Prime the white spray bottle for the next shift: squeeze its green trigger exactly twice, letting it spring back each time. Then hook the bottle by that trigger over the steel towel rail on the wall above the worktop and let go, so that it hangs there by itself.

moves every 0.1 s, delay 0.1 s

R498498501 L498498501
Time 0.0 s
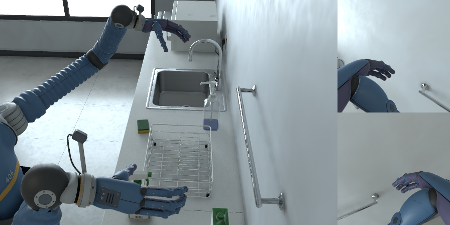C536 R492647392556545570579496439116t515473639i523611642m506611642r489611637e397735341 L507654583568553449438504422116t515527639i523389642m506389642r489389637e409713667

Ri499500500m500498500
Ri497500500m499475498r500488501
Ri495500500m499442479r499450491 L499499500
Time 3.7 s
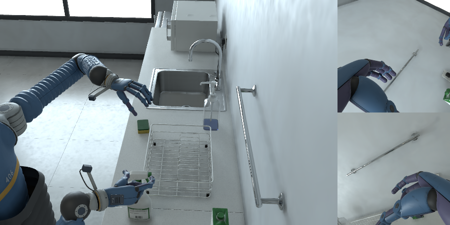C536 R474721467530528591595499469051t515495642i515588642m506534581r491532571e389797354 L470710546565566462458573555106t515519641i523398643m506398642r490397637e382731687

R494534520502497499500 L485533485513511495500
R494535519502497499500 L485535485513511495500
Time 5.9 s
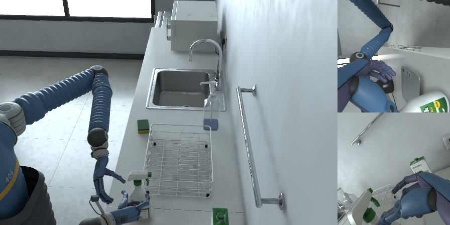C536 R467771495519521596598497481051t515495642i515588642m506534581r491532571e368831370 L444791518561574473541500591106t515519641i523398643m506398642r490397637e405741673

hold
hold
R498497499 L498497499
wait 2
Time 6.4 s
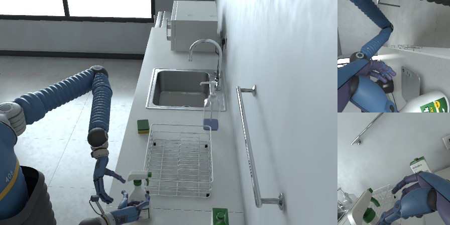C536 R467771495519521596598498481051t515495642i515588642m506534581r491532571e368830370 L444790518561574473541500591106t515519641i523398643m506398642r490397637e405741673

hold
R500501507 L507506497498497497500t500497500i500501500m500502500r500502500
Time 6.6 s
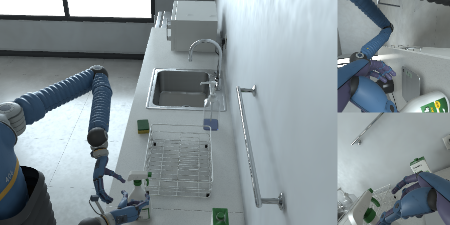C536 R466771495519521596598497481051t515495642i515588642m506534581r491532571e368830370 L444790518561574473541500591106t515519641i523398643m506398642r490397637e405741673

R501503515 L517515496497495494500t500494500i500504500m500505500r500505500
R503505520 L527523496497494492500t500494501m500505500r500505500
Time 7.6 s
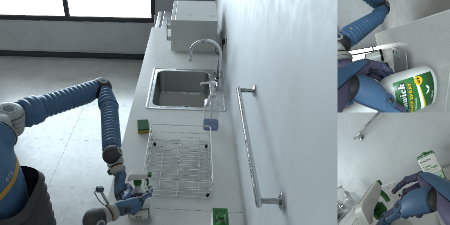C536 R469775509520521596598497480051t515495642i515588642m506534581r491532571e374838386 L468809516572565476532500595082t515509642i523410642m506413642r490412637e410757667

R501500510 Lt500496501i500505500m500505500r500505500
R501500510 L499498499t500499500i500505500m500505500r500505500
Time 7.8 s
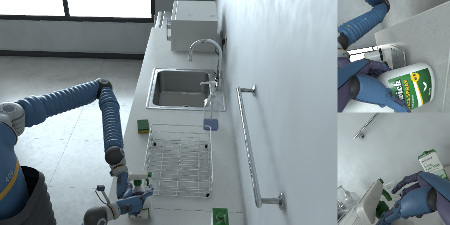C536 R470776512520521596598497480051t515495642i515588642m506534581r491532571e374839388 L469809516572565476532500595077t515506642i523412642m506416642r490415637e410757667

R501500509 Lt500501500i500505500m500505500r500505500
R501501508 Li500505500m500505500r500505500
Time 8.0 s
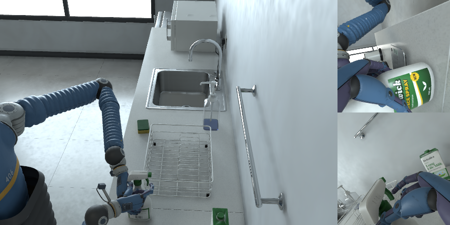C536 R470776514520521596598497480051t515495642i515588642m506534581r491532571e375840390 L469809516572565476532500595073t515506642i523416642m506419642r490418637e410757667

R501500507 Li500505500m500505500r500505500
Li500505500m500505500r500505500
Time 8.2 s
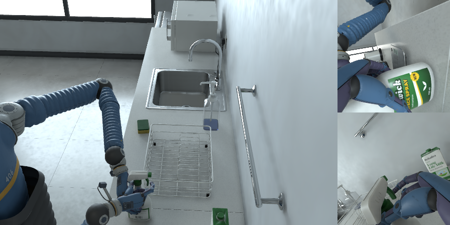C536 R471777516520521596598497480051t515495642i515588642m506534581r491532571e376840392 L469809516572565476532500595071t515507642i523419642m506423642r490422637e410757667

Lt500501500i500505500m500505500r500505500
Lt500499500i500501500m501500500r500504500
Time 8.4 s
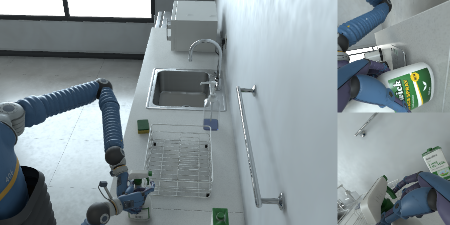C536 R471776516520520596598497480051t515495642i515588642m506534581r491532571e376840392 L469809516572565476532500595070t515508641i523422643m506425642r490425637e410757667

Lt500483504i500508498m500504498
Ri500498500 Lt500465506i499517496m500508497
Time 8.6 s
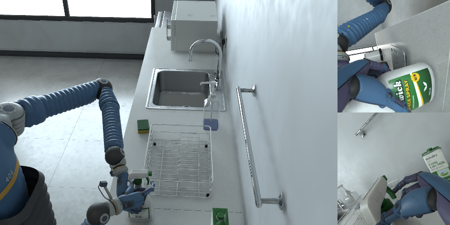C536 R471777516520521596598497480052t515495642i515588642m506534581r491532571e376840392 L469809516572565476532500595069t515508641i523422643m506425642r490428637e410757667

Ri500495500 Lt501454504i498524493m500513496
Ri500495500 Lt500459502i498525493m500514496r500508498
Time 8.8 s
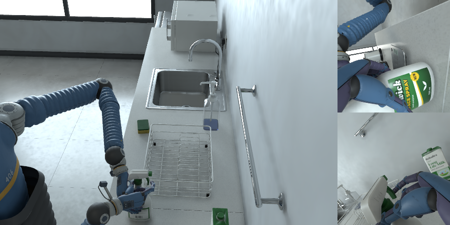C536 R471777516520521596598497480051t515494642i515587642m506534581r491532571e376840392 L469809516572565476532500595061t516499645i523422642m506425642r490427638e410757667

Ri500495500 Li498526493m500515495
Ri500499500
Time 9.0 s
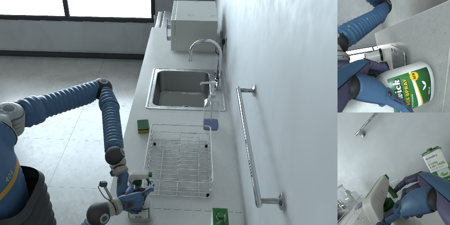C536 R471777516520521596598497480050t515494642i515583642m506534581r491532571e376840392 L469809516572565475532500595059t515497645i523422642m506425642r490427638e410757667

Rt500517504i500484498m500500498r500500498 Lt501464501r500509498
Rt501534505i502469493m500500496r500500496
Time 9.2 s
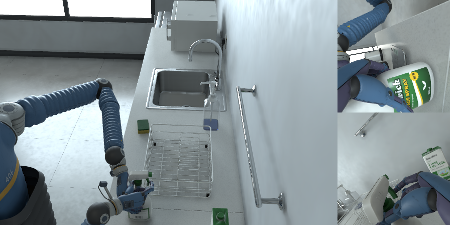C536 R471777516520521596598497480048t515496642i515582642m506534580r491532570e376840392 L469809516572565475532500595059t515497645i522422642m506425642r489427638e410757667

Rt501547503i503458486m500500496
Rm500500496r500500496
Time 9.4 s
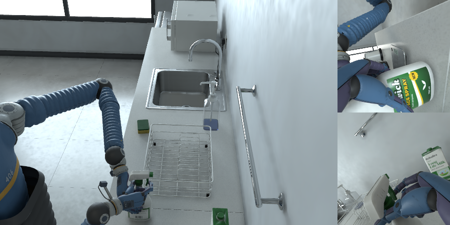C536 R471777516520521596598497480032t516507645i514574641m506534577r491532567e376840392 L469809516572565476532500595058t515497646i522422642m506425642r489428638e410757667

Rt500544498i505460484m500500496r500501496 Lr501507498
Rt499542498i505459484m500500496
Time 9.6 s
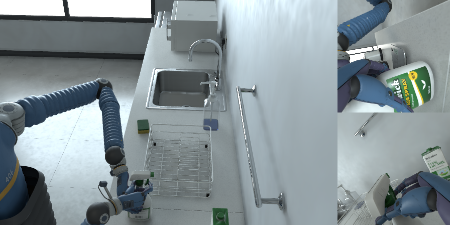C536 R471777517520521596598498480030t518509646i518574642m506534575r491532565e376841392 L469809516572565476531500595058t516497646i522422642m506425642r489428638e410757667

Ri501460484m501500496r500501497
R500494500501499498500m501500496r500501497
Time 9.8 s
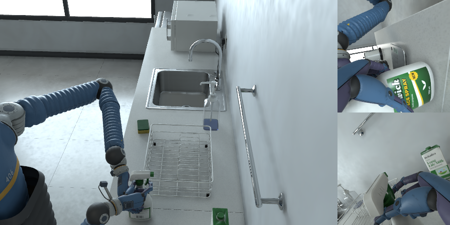C536 R471777516521521596598498479027t517513647i515574641m507534572r491533563e376841393 L470809516573565476531500595058t515497646i522422643m506425643r490427638e410757667

Rt499528499i503467489m500500498 Lt500466500
R499499499t502508500i504487498m500500501r500500501
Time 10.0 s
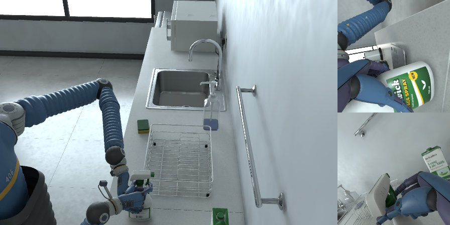C536 R471776517520520596598497480027t515513647i512574641m507535571r491533561e376841393 L469809516573565476531500595059t515498645i522422642m506425642r490428638e410757667

Rt503498501i503500500r500499502
Rt501498501i502500500
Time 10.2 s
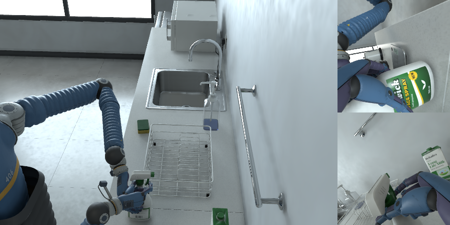C536 R470777517520520596598497480032t517509647i513577642m507535572r491533562e376841393 L469809516572565476531500595061t515499644i522422642m506425642r490427638e410757667

R500498499t500500499i502499500 Lt500465502
Rt501504498i502496500
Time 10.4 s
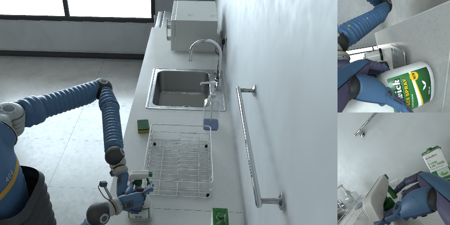C536 R471777516520520596598497480040t516503646i515582642m507535572r491533563e376841392 L469809516572565476532501595060t515499644i522422643m506425642r490427638e410757667

Rt502502498i503496499
Rt501495499i502500499m500499503r500500503
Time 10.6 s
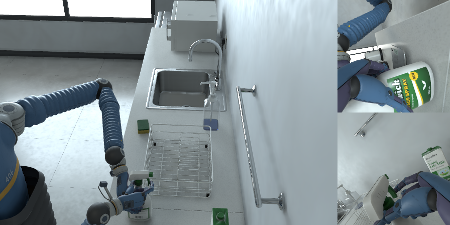C536 R471777516520520596598497480044t517501644i516585643m507535572r491533563e376840392 L469809516572565476532501595060t515499645i522422642m506425642r490428638e410757667

Rt499489498i501503499m500499505r500499505
Rt499490498i500508500m500500506r500499505
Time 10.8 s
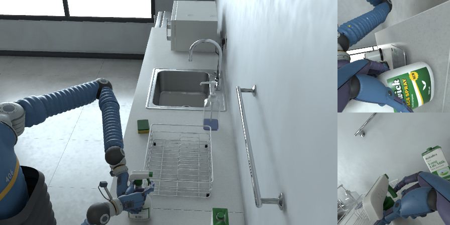C536 R471777517520520596598497480050t516495643i517585642m507534575r491532566e376840392 L469809516572565475532501595060t515498645i522422643m506425642r490427638e410757667

Rt499487496i499508500r500499504
Rt499490498i499504500m500500503
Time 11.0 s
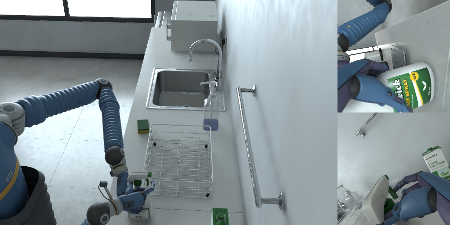C536 R471777517520520596598497480060t516488641i516592642m507534579r491531569e376840392 L469809516572564476532500595060t515498645i522422643m506425642r490427638e410757667

Rt499494500r500500502 Lm499514496r500508498
Rt499496499m500500501
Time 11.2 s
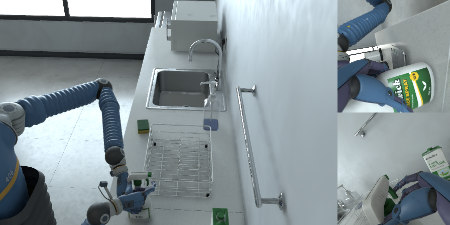C536 R471777517520520596598497480066t515482641i516592642m507534580r491531570e376840392 L469809516572564476532500595060t515498645i522422643m506425642r490427638e410757667

Rt500496497
Rt500498499
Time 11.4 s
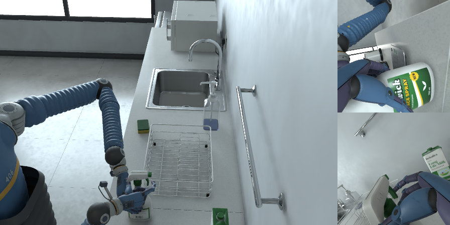C536 R471777517520520596598497480068t514480641i516592642m507534580r491531571e376840392 L469809516572564476532500595060t515498645i522422643m505425643r489427638e410757667

Rt500502500
Rt500506503i499498500
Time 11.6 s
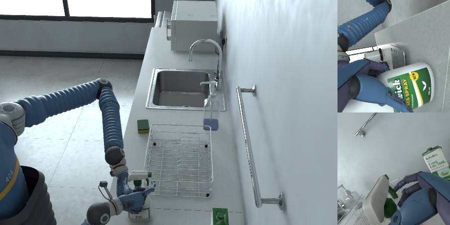C536 R471777517520520596598497480068t515481640i516592642m507534580r491531571e376840392 L469809516572564476532500595060t515498645i522422643m505425643r489427638e410757667

Rt500512501i499494500
hold
